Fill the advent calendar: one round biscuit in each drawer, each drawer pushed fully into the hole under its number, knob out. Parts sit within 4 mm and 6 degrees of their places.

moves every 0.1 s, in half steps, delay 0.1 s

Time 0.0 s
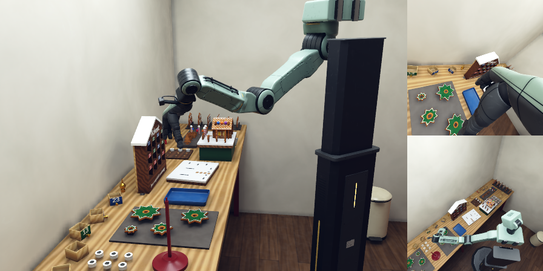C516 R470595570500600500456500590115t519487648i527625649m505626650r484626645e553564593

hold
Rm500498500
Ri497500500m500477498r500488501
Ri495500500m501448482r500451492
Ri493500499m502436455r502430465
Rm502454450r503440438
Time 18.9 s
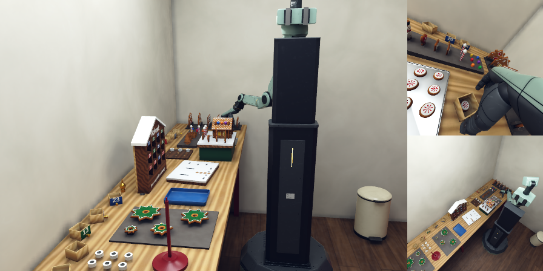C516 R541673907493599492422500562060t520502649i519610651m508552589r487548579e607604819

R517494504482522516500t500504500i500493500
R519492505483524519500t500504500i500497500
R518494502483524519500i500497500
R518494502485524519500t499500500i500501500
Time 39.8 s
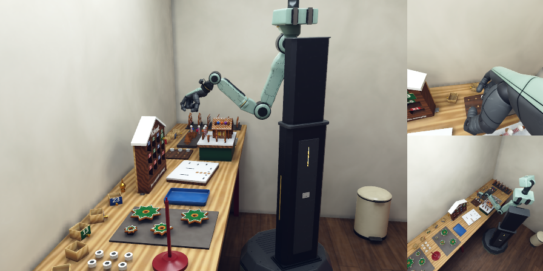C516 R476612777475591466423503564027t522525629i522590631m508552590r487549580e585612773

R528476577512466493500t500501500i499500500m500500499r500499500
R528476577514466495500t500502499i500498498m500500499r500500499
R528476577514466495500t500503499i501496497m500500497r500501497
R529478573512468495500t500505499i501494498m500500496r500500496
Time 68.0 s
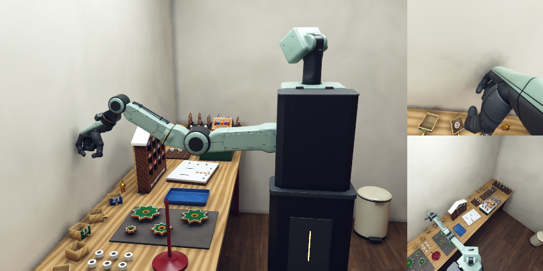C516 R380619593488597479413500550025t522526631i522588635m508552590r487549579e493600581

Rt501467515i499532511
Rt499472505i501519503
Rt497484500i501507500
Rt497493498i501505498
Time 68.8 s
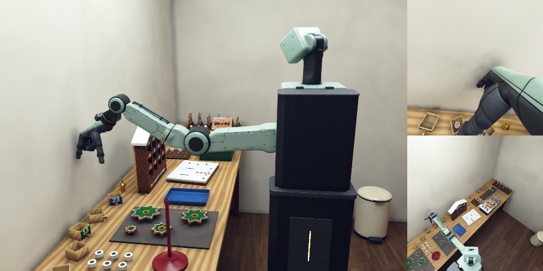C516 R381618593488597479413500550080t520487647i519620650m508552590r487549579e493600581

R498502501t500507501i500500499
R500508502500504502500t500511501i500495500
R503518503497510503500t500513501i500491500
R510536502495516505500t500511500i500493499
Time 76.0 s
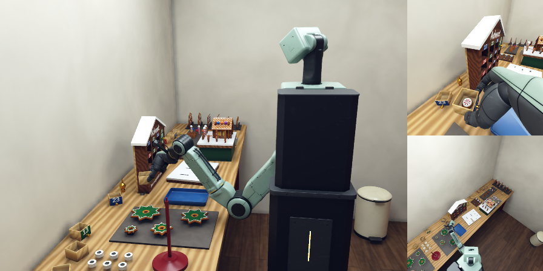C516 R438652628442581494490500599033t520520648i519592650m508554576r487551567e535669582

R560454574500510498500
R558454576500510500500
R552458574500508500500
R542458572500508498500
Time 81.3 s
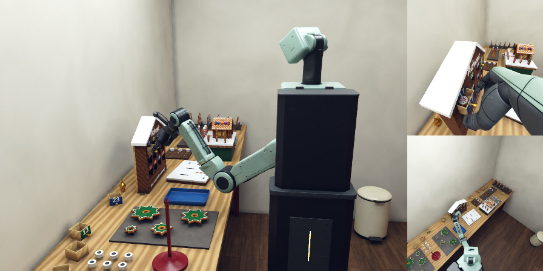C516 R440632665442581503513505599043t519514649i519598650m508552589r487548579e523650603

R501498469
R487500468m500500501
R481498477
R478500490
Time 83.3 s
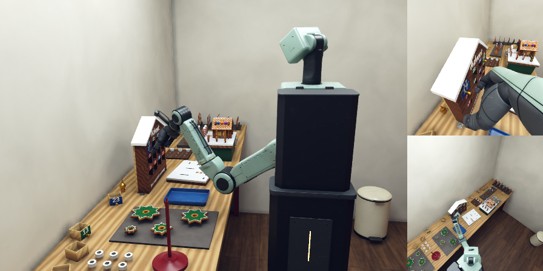C516 R440631657442581498509508599042t519514649i519598650m508552590r487548579e522651601

hold
Ri500502500
Rt500494501i500508501
Rt500484501i500514501
Rt500480500i500521499
Rt501482499i501515499
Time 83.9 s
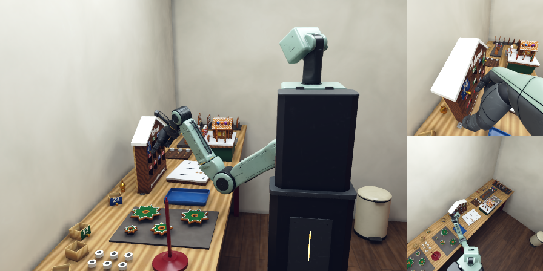C516 R440631657442581498509508599053t519507650i519606651m508552590r487548579e522651601

Rt500488498i500512498
hold
Ri500503499
hold
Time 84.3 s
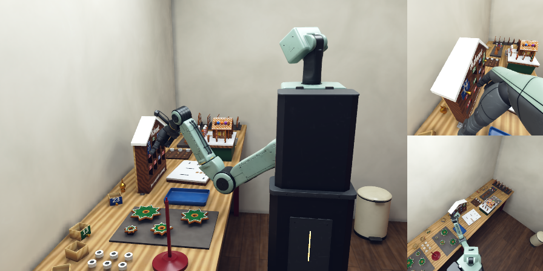C516 R440631657442581498509508599081t519488648i520624649m508552590r487548579e522651601

hold
hold
R500488500t500503501i500492502
R500472502t500506501i500488501
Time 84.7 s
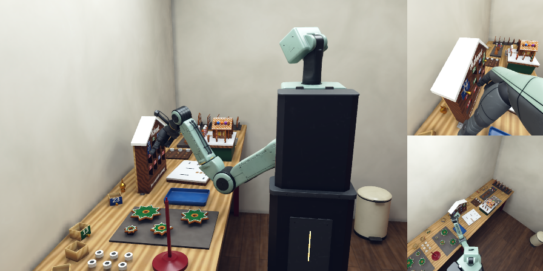C516 R440631657442581498509509599082t519487648i520625648m508552590r487548579e522651601

R500452502500500502500t500509501i500489501
R499432504t500511500i500491500
R501416506500500502500t500511500i500491500
R499404506501498504500t500511500i500490500
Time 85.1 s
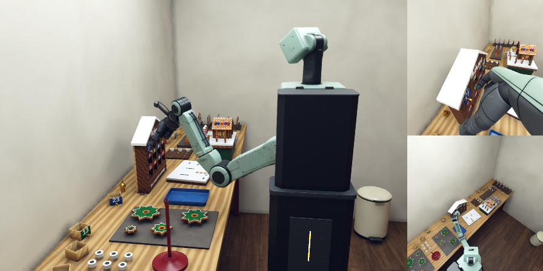C516 R439618658441581498509509599063t520499649i520610650m508552590r487548579e518644604

R499398506501498506500t500510500i500490494
R498398508499498506500t500510496i500490488
R495406511499498506500t501510489i502490484
R495416513500498508500t501510484i502491486
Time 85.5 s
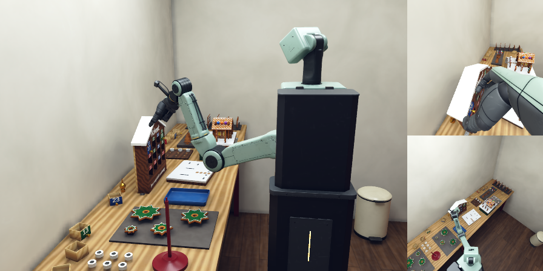C516 R439596659438578497507509599042t520512647i520595641m508552590r487548579e512629609

R496440516500496510500t502508484i501496492
R496462517499496512500i500497497
R492468523500496516500i500500499
R489460526499494520500t500504499i500497499m500500498r500500499
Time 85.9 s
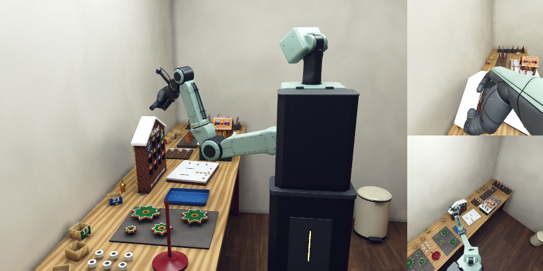C516 R437583663432573495504510599029t522522629i522588630m508552590r487548579e510619614

R489438526497494520500t500500499i500499500m500501500r500500501
R491416527498494518500t500500501
R492404525498496518500t500503499i500496499m500500499r500500499
R492402523498496516500t500501500i500501500m500499500r500501500
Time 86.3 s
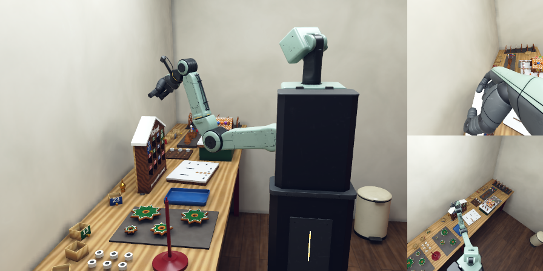C516 R434568669423563490497512599028t522523629i522587630m508553589r487548580e512611621

R493412519499496514500r500501500
R496428516499498512500m500500501r500500501
R498450510500498508500
R499468506
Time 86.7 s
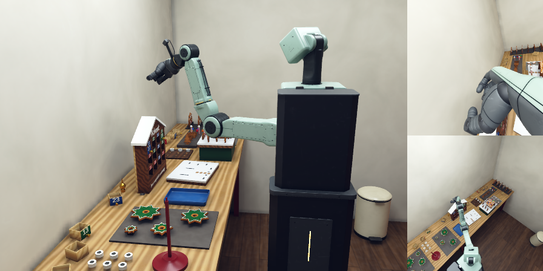C516 R432549673417555487494513599026t522525629i522588630m508552589r487549580e513596626

R499486504500500502500
hold
R500500500
hold
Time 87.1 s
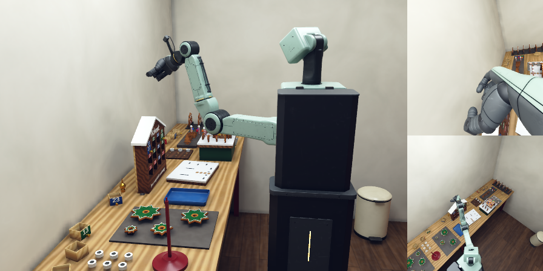C516 R432547673417554487493513599026t522525629i522588630m508552590r487549580e513593627

hold
B502500500
B505500500
B508500500
B511500500
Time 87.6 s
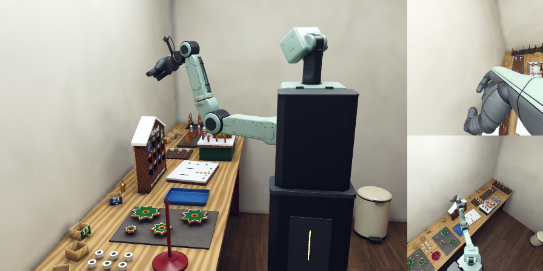C516 R432547674417554487493513599026t522525629i522588630m508552590r487549580e513593628

B515500500
B518500500
B521500500
B525500500
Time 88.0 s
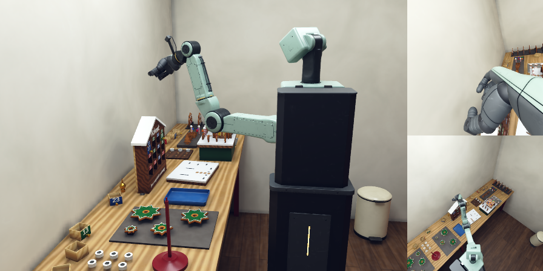C516 R434547682417554487493513599026t522525629i522588630m508552590r487549580e515593634

B528500500
B531500501
B534500501
B536500501
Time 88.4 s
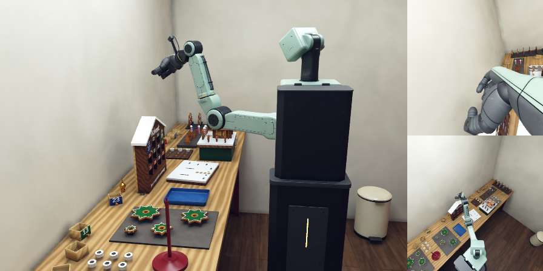C516 R436547694417554487493513599026t522525629i522588630m508552590r487549580e517593646

B539500500
B542500500
B545500500
B547500501
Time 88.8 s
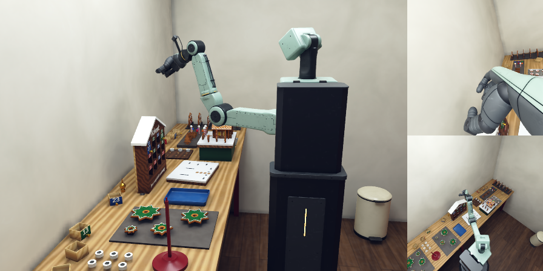C516 R439547712417554487493513599026t522525629i522588630m508552590r487549580e520593663

B549500501
B551500500
B553500500
B556500501
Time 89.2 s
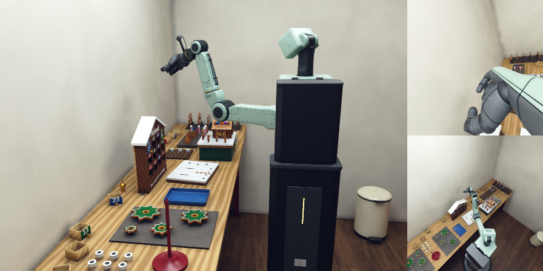C516 R443547734417554487493513599026t522525629i522588630m508552590r487549580e524593685

B558500501
B559500500
B560500500
B562500501
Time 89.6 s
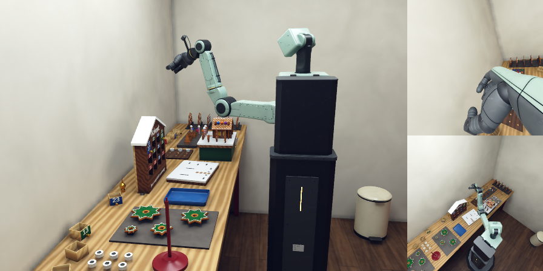C516 R447547759417554487493513599026t522525629i522588630m508552590r487549580e528593710

B563500501
B564500501
B564500501
B565500501
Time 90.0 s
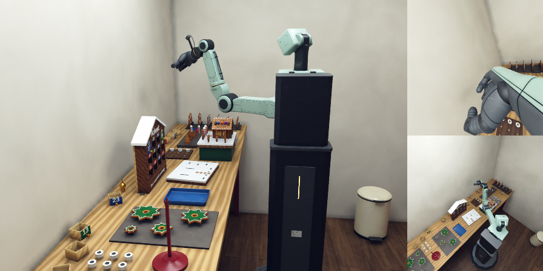C516 R452547787417554486492513599026t522525629i522588630m508552590r487549580e533593738

B566500500
B567500500
B566500501
B566500501
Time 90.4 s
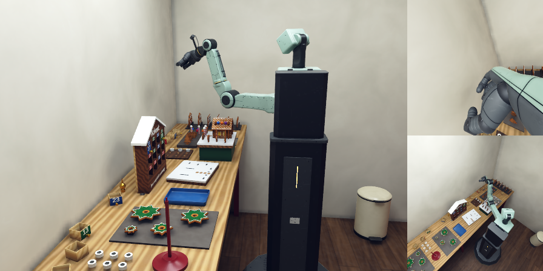C516 R457547816417554486492513599026t522525629i522588630m508552590r487549580e538593767

B566500501
B566500501
B566500501
B565500500
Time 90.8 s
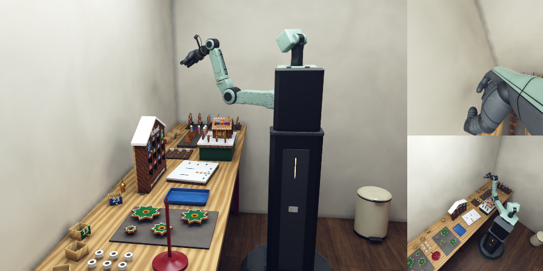C516 R462547845417554486492513599026t522525629i522588630m508552590r487549580e543593796

B564500500
B563500501
B562500501
B560500501
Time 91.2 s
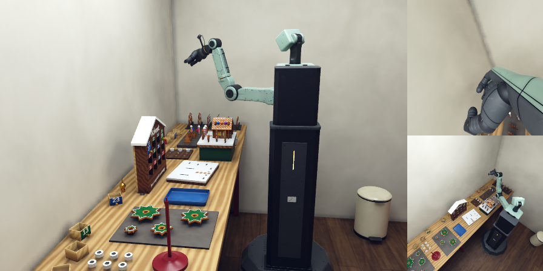C516 R467547873417554486492513599026t522525629i522588630m508552590r487549580e548593825

B559500500
B558500500
B556500501
B553500501
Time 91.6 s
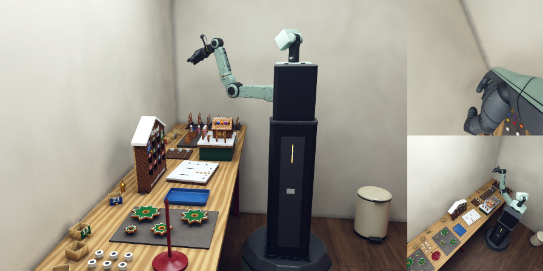C516 R471547899417554486492513599026t522525629i522588630m508552590r487549580e552593851

B551500500
B550500500
B548500501
B545500501
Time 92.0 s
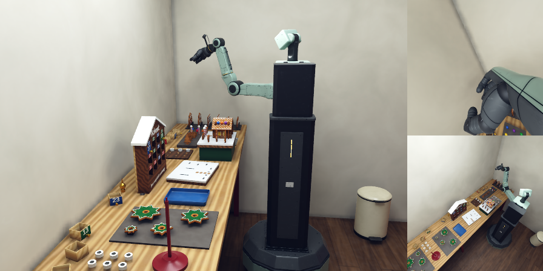C516 R475547921417554486491513599026t522525629i522588630m508552590r487549580e556593874

B542500500
B539500500
B536500501
B534500501
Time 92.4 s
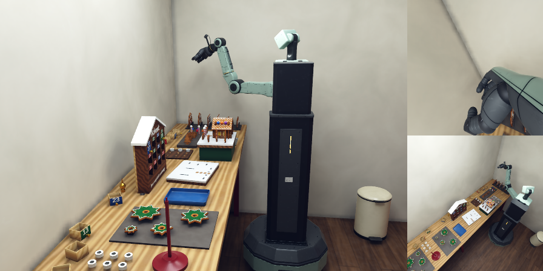C516 R478547939417554485491513599026t522525629i522588630m508552590r487549580e559593893

B531500500
B528500500
B525500500
B522500500
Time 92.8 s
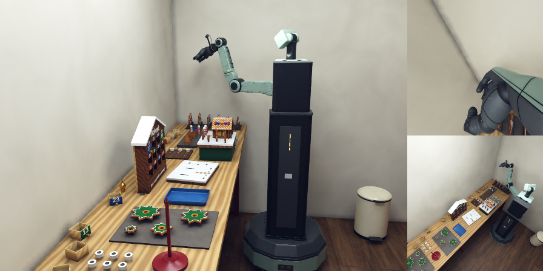C516 R480547953417554485491513599026t522525629i522588630m508552590r487549580e561593906

B518500500
B515500500
B512500500
B509500500
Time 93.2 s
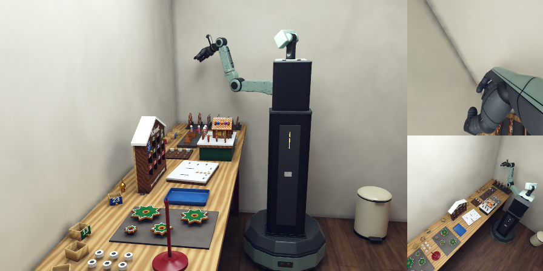C516 R481547960417554485491513599026t522525629i522588630m508552590r487549580e563593915

B505500500
hold
hold
hold
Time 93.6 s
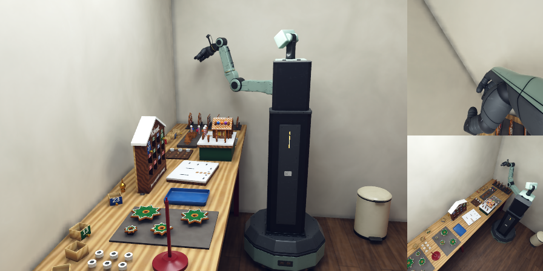C516 R481547962417554485491513599026t522525629i522588630m508552590r487549580e563593917

hold
hold
hold
hold
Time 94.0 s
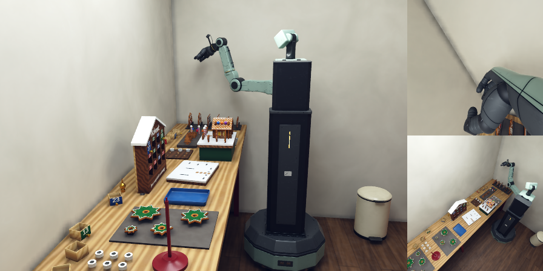C516 R481547962417554485491513599026t522525629i522588630m508552590r487549580e563593917

R491506496
R479516493500498498500
R464532489501496494500
R449548483502494490500
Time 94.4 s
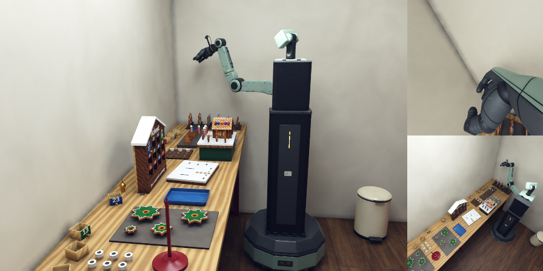C516 R478549961418555485490513599026t522525629i522588630m508552590r487549580e562593916

R443564474503492488500
R445576466505490489500
R454582460505490487500
R465586456505490487500
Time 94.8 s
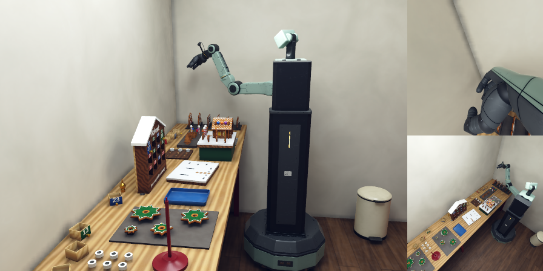C516 R466565954425563481484511598026t522525629i522588630m508552590r487549580e559598910

R480588454505488487500
R492588451506488485500
R502588449506488485500
R511588447506488485500
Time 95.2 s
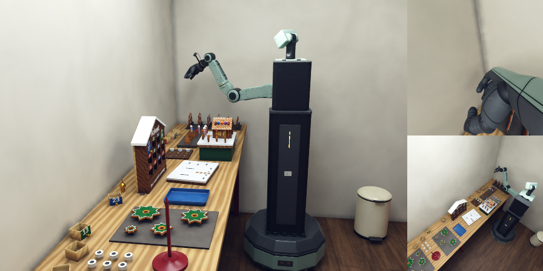C516 R463585944434572478477509597026t522525629i522588630m508552590r487549580e557610903

R517586447506488485500
R520584445508488485500
R524584446508488485500
R528584445505488487500
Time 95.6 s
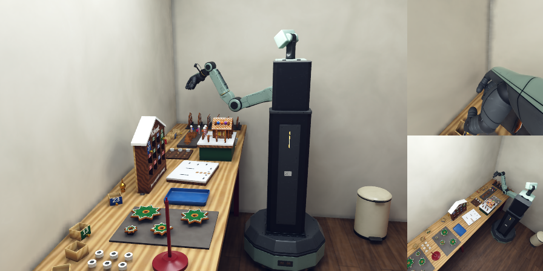C516 R467605931444580477469506595026t522525629i522588630m508552590r487549580e559626896

R532580444505488487500
R535578443508488485500
R539578444508488485500
R539576442508488485500
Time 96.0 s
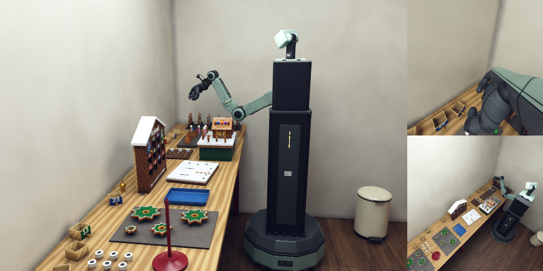C516 R475623919454586477462504592026t522525629i522588630m508552590r487549580e564642887

R545574443508490485500
R549574444507490487500
R552572447507490487500
R554570447507488487500
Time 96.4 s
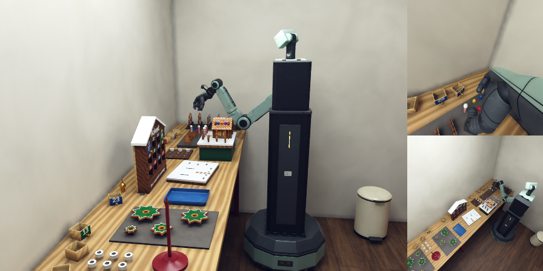C516 R486641906465591480455503589026t522525629i522588630m508552590r487549580e572656878

R560566449507490489500
R564564450506492491500
R569562453506492491500
R575560457504492491500
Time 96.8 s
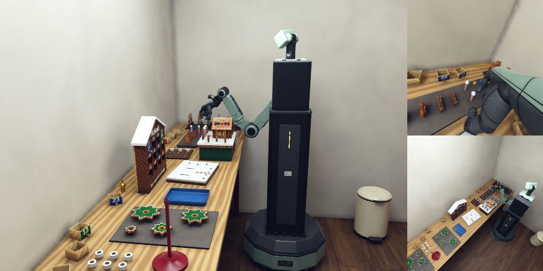C516 R500656895472595483449501586026t522525629i522588630m508552590r487549580e584669869

R578556459504494493500
R579554464504494493500
R572550468504494493500
R560546474503496495500
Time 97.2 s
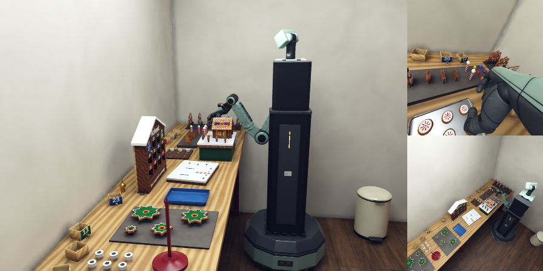C516 R518668886478596485445500583026t522525629i522588630m508552590r487549580e601680863

R539542483
R518538492
R505534497
R500526498
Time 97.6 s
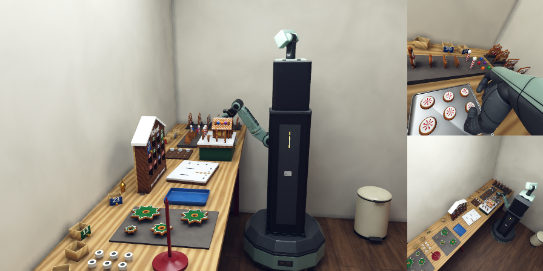C516 R525677883480597486444500583026t522525629i522588630m508552590r487549580e615685859

R500514500
R500504500
hold
hold
R500504500
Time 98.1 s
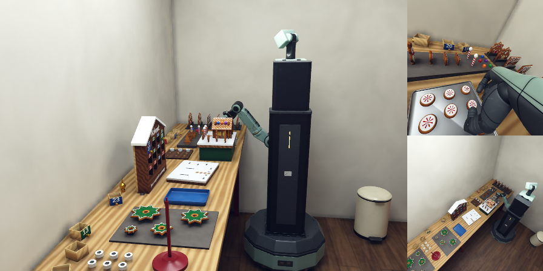C516 R525680883480597486444500583026t522525629i522588630m508552590r487549580e617686859

R500512500
R500522500
R500530500500498500500
R502534500
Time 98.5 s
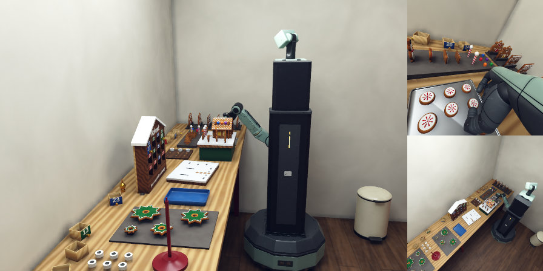C516 R525684883480597486444500583026t522525629i522588630m508552590r487549580e619687858

R502532500
R500524500
R500514500
R500506500
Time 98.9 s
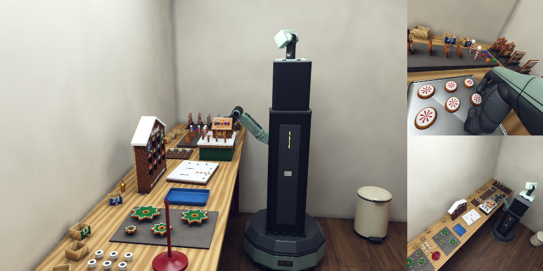C516 R525690883480597486443500582026t522525629i522588630m508552590r487549580e624688858

hold
Rt500502500i500499500
Rt500505500i500495500
Rt500508501i501492501
Rt500510501i501490501
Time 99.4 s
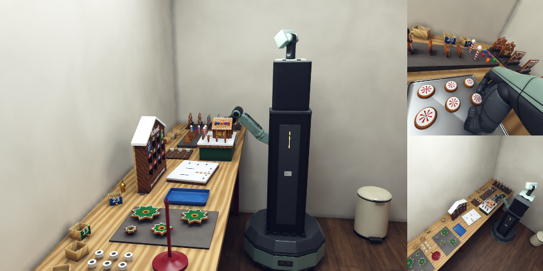C516 R525690883480597486443500582022t522527628i522585630m508552590r487549580e625688858

Rt500501500i500499500m500500499r500500499
Rt500500499i500500499m500500496r500500496
Rt500502498i500499498
Rm500500496r500500496
